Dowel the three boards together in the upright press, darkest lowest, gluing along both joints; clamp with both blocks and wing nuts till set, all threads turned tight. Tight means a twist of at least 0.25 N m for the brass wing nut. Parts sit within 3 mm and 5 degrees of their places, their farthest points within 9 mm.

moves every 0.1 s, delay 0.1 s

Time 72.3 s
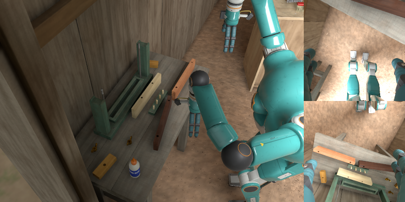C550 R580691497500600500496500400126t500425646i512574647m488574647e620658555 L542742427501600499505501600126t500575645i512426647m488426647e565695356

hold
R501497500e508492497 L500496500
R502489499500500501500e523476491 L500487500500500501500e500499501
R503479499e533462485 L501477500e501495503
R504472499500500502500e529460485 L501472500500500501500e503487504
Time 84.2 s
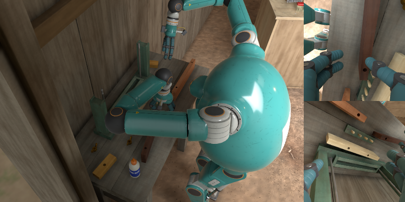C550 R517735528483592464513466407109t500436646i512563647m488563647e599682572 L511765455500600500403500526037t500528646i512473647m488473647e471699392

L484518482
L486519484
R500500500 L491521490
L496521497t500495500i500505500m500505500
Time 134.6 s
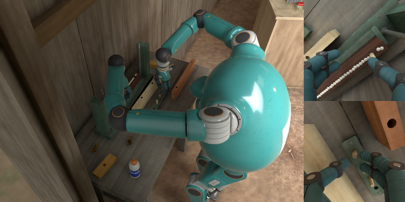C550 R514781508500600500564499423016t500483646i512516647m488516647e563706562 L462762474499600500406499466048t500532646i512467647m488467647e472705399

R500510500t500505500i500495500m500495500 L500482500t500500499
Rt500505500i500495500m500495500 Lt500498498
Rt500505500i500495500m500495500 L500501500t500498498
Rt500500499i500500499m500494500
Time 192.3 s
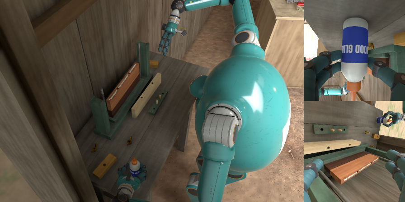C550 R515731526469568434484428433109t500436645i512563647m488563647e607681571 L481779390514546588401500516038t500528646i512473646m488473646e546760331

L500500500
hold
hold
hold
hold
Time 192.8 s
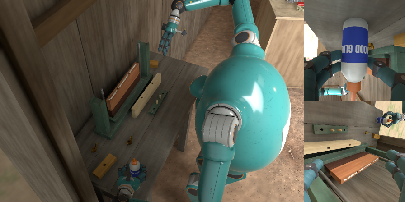C550 R515731526469568434484428433109t500436645i512563647m488563647e607681571 L481779390514546588401500516038t500529646i512473646m488473646e546760331

hold
Li500515496
L500501500t500490497i500507498m500508498
Lt500501500i500500501m500500501
Lt500502500i500499500m500499500
Lt500502500i500497500m500497500
Lt500503500i500496500m500496500
Lt500508500i500491500m500491500
hold
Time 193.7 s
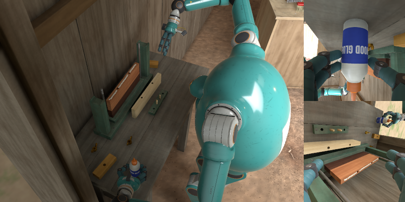C550 R515731526469568434484428433109t500436645i512563647m488563647e607681571 L481780390514546588401500516045t500532646i512470646m488470646e546760331

L500499499
L499493493
L497487485
L497484481
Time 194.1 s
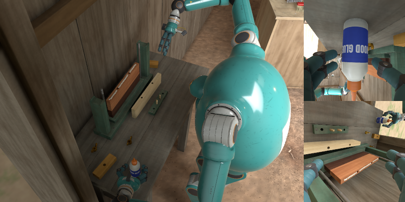C550 R515731526469568434484428433109t500436645i512563647m488563647e607681571 L481778389514545588401500516059t500539646i512463646m488463646e546760330

L497484481
L497485482
L497485483
L498491489
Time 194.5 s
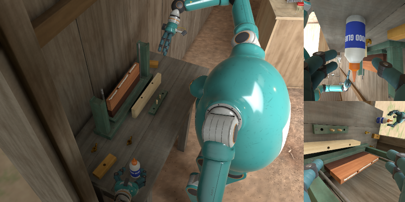C550 R515731526469568434484428433109t500436645i512563647m488563647e607681571 L479772381514546588401500516059t500539646i512463646m488463646e544756326

hold
L500500500
hold
L500498502t500496500i500504500m500504500
L502490509496500501500t500488500i500512500m500512500
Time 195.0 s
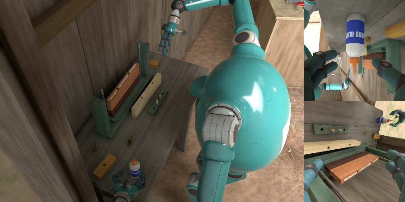C550 R515731526469568434484428433109t500436645i512563647m488563647e607681571 L479769377514545588401500516059t500539646i512463646m488463646e543755325

L504480519490500502500t500488500
L506471529485499502500t500488500i500512500m500512500
L507464537482498502500t500488500i500511500m500512500
L507460539481499503500t500496499i500502500m500502500
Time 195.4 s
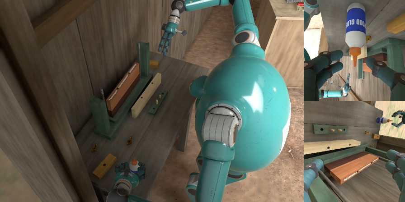C550 R515731526469568434484428433109t500436645i512563647m488563647e607681571 L480763383513554583401500516039t500529646i512473646m488473646e541752322

L507460540481499503500t500489496i500507498m500507498
L508463541482498502500t500499500i500501500m500501500
L508468543482498502500t500492498i500506499m500506499
L509480545484498502500t500501502i500500501m500501501e437462521
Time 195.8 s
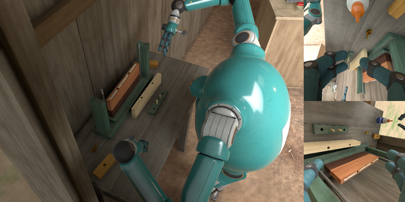C550 R515731526469568434484428433109t500436645i512563647m488563647e607681571 L483745402509578562401500514019t500517644i512481645m488481646e521738320

L510492546486497502500t500497500i500502500m500503500e442471533
L510505547489498502500t500503502i500499501m500500501e450484542
L511514548491499501500t500502501i500501501e457497551
L512519549492499501500
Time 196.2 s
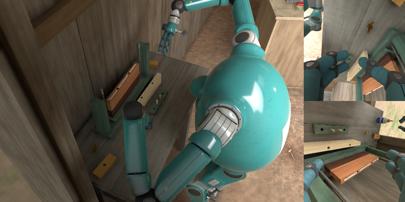C550 R515731526469568434484428433109t500436645i512563647m488563647e607681571 L487740420506589545401500512016t500516645i512482646m488484646e495725333

L512520550492499501500i500501500e468499558
L512520550492499501500e473497559
L513520550492499501500e478493560
L513521550492499501500e484495562
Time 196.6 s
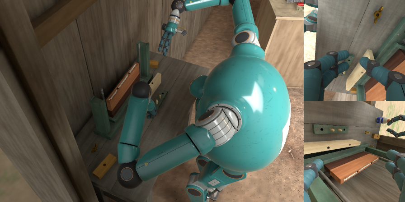C550 R515731526469568434484428433109t500436645i512563647m488563647e607681571 L492748441504595532401500512018t500518646i512483647m488483647e480725358

L512520549492499501500e488490561
L513522550492499500500e494492563
L512520550492499501500
L513521550492500501500
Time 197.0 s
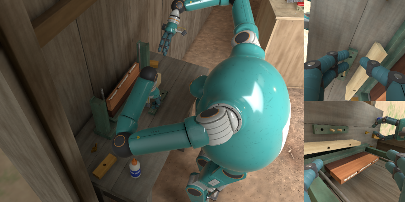C550 R515731526469568434484428433109t500436645i512563647m488563647e607681571 L499759465502598517401501510018t500518646i512483647m488483647e475721386

L513521550492500501500
L512522547492499501500
L510524541493499501500
L506524527496500501500
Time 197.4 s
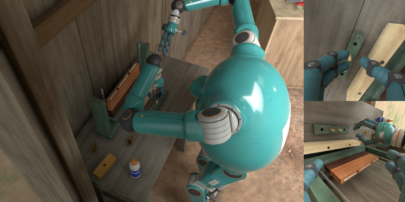C550 R515731526469568434484428433109t500436645i512563647m488563647e607681571 L505768486501600504400500510018t500518646i512483647m488483647e481721413

L502521510
L501514501
L500506499
hold
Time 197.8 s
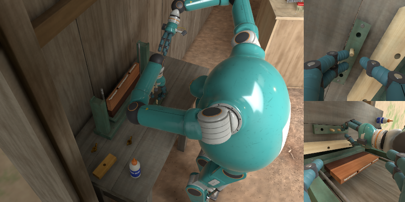C550 R515731526469568434484428433109t500436645i512563647m488563647e607681571 L506777493500600500400500510018t500518646i512483647m488483647e485724421

hold
L502508503
L504516506t500495500i500504500m500504500
L503520504i500505500m500505500
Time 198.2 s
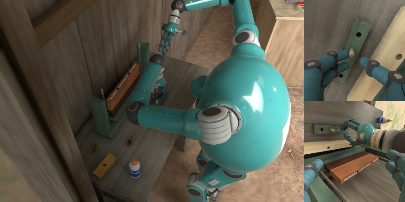C550 R515731526469568434484428433109t500436645i512563647m488563647e607681571 L507778494500600500400500510018t500518646i512483647m488483647e486724421

L501517502t500494500i500505500m500505500
L500511500t500495500i500505500m500506500
Lt500495500i500505500m500505500
Lt500494500i500505500m500506500
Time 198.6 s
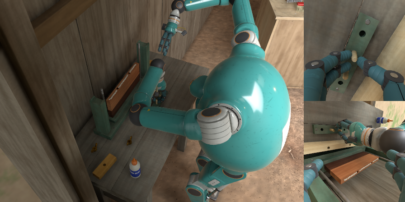C550 R515731526469568434484428433109t500436645i512563647m488563647e607681571 L508785495500600500400500510006t500512646i512488647m488489647e488728422

Lt500500499i500500499m500506500
Lt500496498i500504498m500502499
Lt500492496i500508496m500504497
Lt500489495i500510496m500505496
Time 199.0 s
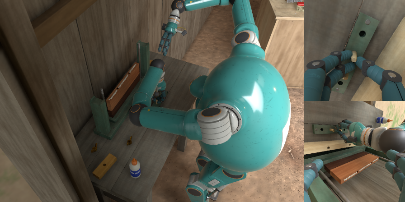C550 R515731526469568434484428433109t500436645i512563647m488563647e607681571 L508785495500600500400500510001t500510646i512489647m488495647e488728421

hold
Li500511496
hold
hold
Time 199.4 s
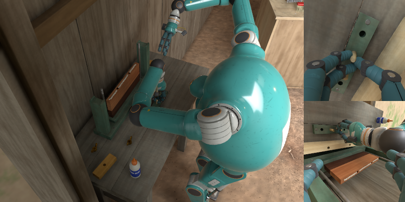C550 R515731526469568434484428433109t500436645i512563647m488563647e607681571 L508785495500600500400500510000t500507645i512489647m488498644e488728421

L500498500
Rt500506500i500496500m500497500 L500494500
R499503498502498500500t500514500i500488500m500489500 L500483501
R498508495505496499500i500488500m500489500 L498473500500499500500
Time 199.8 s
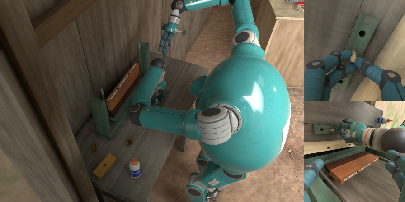C550 R515731526469568434485428432104t500439645i512561647m488561647e607681571 L508783495500600500400500510000t500507645i512489647m488498644e488727421

R497516489510493499500i500488500m500489500 L488464497500496499500
R496522485514491498500t500504500i500488500m500489500 L476459494500492499500
R495524483515489498500t500503500i500488500m500489500 L468458491499490499500e484472490
R494525482516489498500t500505500i500488500m500489500 L464459490499489499500e483466488
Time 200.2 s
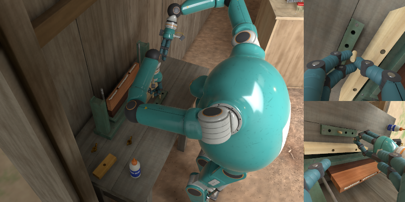C550 R513739521478579443492440421078t500450646i512545647m488546647e600683572 L501768493501600500400501502000t500507645i512489647m488498644e484720420

R495525483516489498500t500507500i500488500m500488500 L462461490500488498500t500492497i500512495e485467488
R495524483516489498500t500509500i500488500m500488500 L463462491500488498500e487465488
R496525483516489498500t500509500i500488500m500488500 L462462491499488498500e490466490
R495525483516489498500t500511500i500488500m500487500 L460462491499488499500e493470492
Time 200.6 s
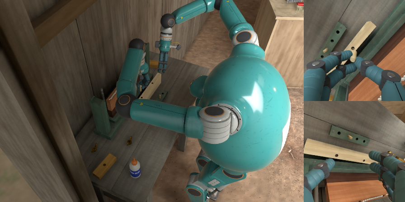C550 R512750514488591460505460408056t500458646i512531647m488533647e586686571 L484751489503600500401503484000t500507645i512489647m488498644e477706415

R495525483516489498500t500512500i500488500m500487500 L457466492500489499500e495468493
R495525482516489498500t500512500i500495500m500494500 L456473493500491499500e498472497
R496525482516489498500t500512500i500495500m500494500 L459486496500493499500e501484501
R496527482516489498500t500509500i500499500m500498500 L466501498500495500500
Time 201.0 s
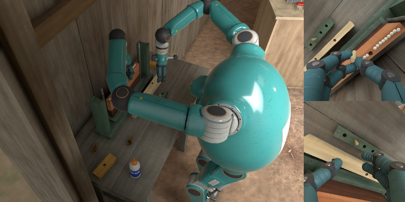C550 R510760508495597478518479404032t500470646i512520647m488521647e570689566 L468738486505600500405505470000t500507645i512489647m488498644e475692412

R496530485514490498500t500509497i500490497m500490497 L480509500500497500500
R496531488511492499500t500503500i500499500m500498500 L494509500
R498525493506495500500t500508498i500494498m500493498
R500516497t500517493i500488495m500488495 L501502500
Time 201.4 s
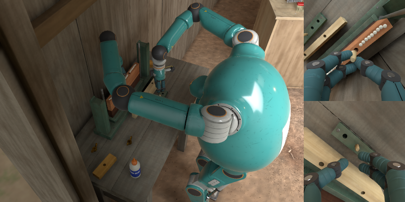C550 R508774501500600499534499406016t500481645i512515646m488515646e555694558 L459741486506600500406506466000t500507645i512489647m488498644e475692413

R501507500500500500500t500501500i500500501m500500499
Rt500494503i500506502m500506502
R500500500i500509503
Rm500505502 L500500500
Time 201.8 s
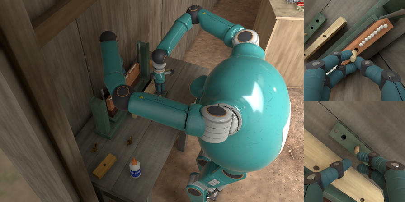C550 R509777501500600500534500406008t500486643i512512645m488512645e553697557 L459741486506600500406505466000t500507645i512489647m488498644e475693413

hold
L499502501499500499500
L498504501498500499500
L498505501498500498500
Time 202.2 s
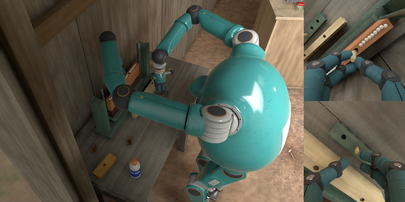C550 R509777501500600500534500406017t500482645i512517646m488516646e553697557 L458741486506600499406506466000t500507645i512489647m488498644e476693414

L497505500498500498500
L498506500t500493497i500513495
L499506501499500500500
L499506500
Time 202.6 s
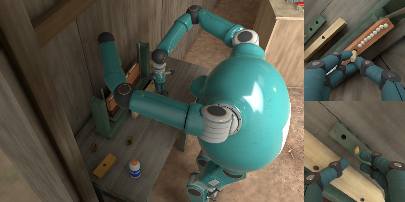C550 R509777501500600500534500406017t500482645i512517646m488516646e553697557 L458744486508600497406507466000t500507645i512489647m488498644e477693416

L500505500
hold
L500501500
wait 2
L500502500t500496499i500507498m500501500
Lt500501500i500501500m500501500
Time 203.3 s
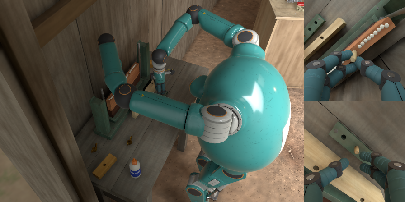C550 R509777501500600500534500406017t500482645i512517646m488516646e553697557 L458745486508600496406506465000t500507645i512489647m488498644e477694417

Lt500502500i500499500m500498500
Lt500503500i500497500m500497500
L500495500501500502500t500503500i500496500m500495500
L501487500502500504500t500509500i500492499m500490501
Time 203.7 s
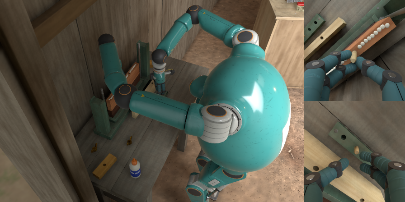C550 R509777501500600500534500406017t500482645i512517646m488516646e553697557 L458746486508600496406507465001t500510645i512487647m488496644e477695417

L503481500503501505500t500516500i500486499m500481502
L506482500503501505500t500521500i500481499m500476502
L512488501501500504500i500487500m500481501
L518496503m500488501
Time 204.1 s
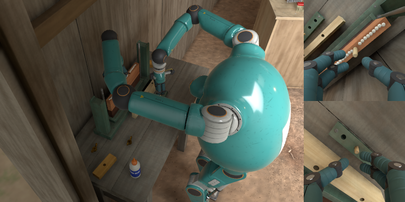C550 R509777501500600500534500406017t500482645i512517646m488516646e553697557 L458740486503600499406502466024t500522646i512477647m488483646e475692413

L519500504500500500500
L516500503
L509500501m500499500
hold
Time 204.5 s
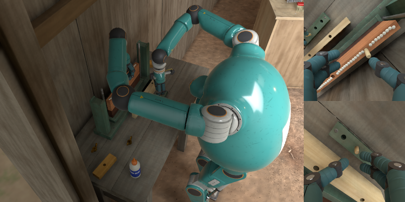C550 R509777501500600500534500406017t500482645i512517646m488516646e553697557 L465738487500600500406500466049t500534645i512467647m488468647e475692413

hold
hold
L500501500
L500502500
L500504500
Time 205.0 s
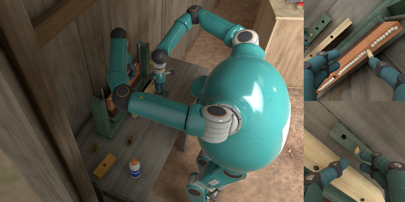C550 R509777501500600500534500406017t500482645i512517646m488516646e553697557 L467738487500600500406500466049t500534645i512467647m488467647e475692413

L501505500
L501506500
L501506500
L501506500
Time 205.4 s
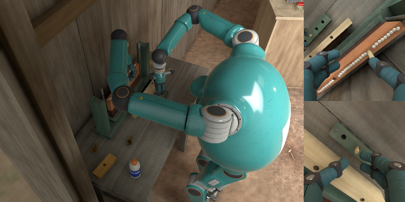C550 R509777501500600500534500406017t500482645i512517646m488516646e553697557 L467740487500600500406500466049t500534645i512467647m488467647e475693413

L501508500
L502510500
L502512499
L502513499
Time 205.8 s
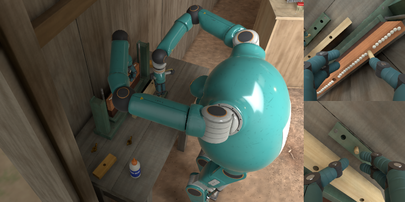C550 R509777501500600500534500406017t500482645i512517646m488516646e553697557 L467741488499600500406499466050t500534645i512467647m488467647e475694413

L502515499
L502515499t500499501
L502517499t500499502
L501519499
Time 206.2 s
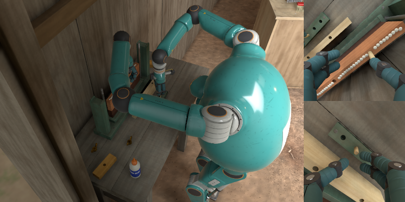C550 R509777501500600500534500406017t500482645i512517646m488516646e553697557 L468742487497600500406497466051t500535644i512467647m488467647e475694413

L501520499t500498502
L502519499
L502520499t500495501
L502521499t500494501
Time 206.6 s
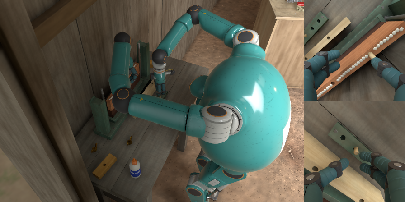C550 R509777501500600500534500406017t500482645i512517646m488516646e553697557 L468743487496600500406496466053t500538645i512467647m488467647e475695413

L502522499t500493501e499509498
L502522499t500492501
L501519499500500494500t500491501
R498499501
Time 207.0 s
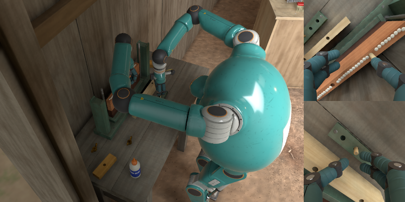C550 R509777501500600500534500406017t500482645i512517646m488516646e553697557 L468745488495600500406495466053t500537645i512467647m488467647e475695413

Lt500492501
Lt500492501
R499502501 L501512499
R499507500 L499504500
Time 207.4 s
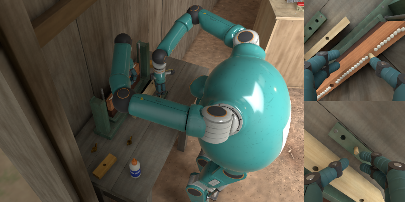C550 R509777501500600500534500406017t500482645i512517646m488516646e553697557 L467745487495600499406495466051t500535646i512467647m488467647e475695413

R499513499 L498493500t500492500
R499517499 L499482501
R500516499t500505500i500496500m500495500 L499478500t500501499
R502514499 Lt500505499
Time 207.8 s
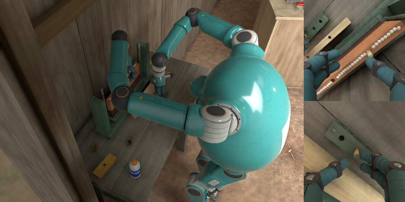C550 R508783500500600500534500406017t500482646i512517646m488516647e553700556 L467740488499600500406499466043t500528646i512467647m488467647e475693413

R501510500t500505500i500496500m500495500 L500499500t500506500
R500505500t500505500i500496500m500495500 Lt500504500
Rt500505500i500496500m500495500
Rt500505500i500496500m500495500
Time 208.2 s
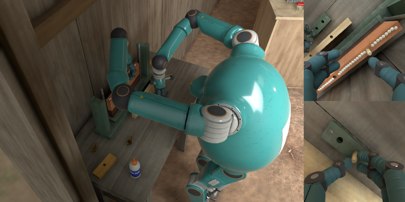C550 R509785500500600500534500406005t500489646i512512646m488510647e553702556 L467738488500600500406500466049t500533646i512467647m488467647e475691413

Rt500500499i500501500m500495500
Rt500503499i500497499m500499499
Rt500507497i500494497m500497498
Rt500511495i500490496m500495496
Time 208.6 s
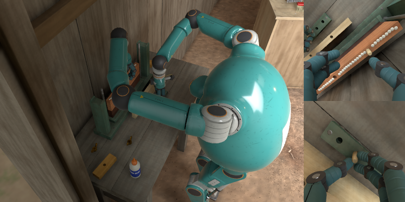C550 R509785500500600500534500406002t500490645i512512647m488506647e553703556 L467738488500600500406500466050t500534646i512467647m488467647e475691413

hold
Rt500508496i500489496m500496498
hold
Rt500507497
hold
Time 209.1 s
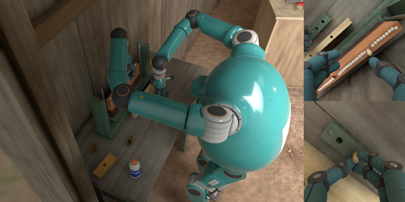C550 R509786500500600500534500406000t500493644i512512647m488502644e553703556 L467738488500600500406500466050t500534646i512467647m488467647e475691413

L501502500
hold
L500502500
R500501501
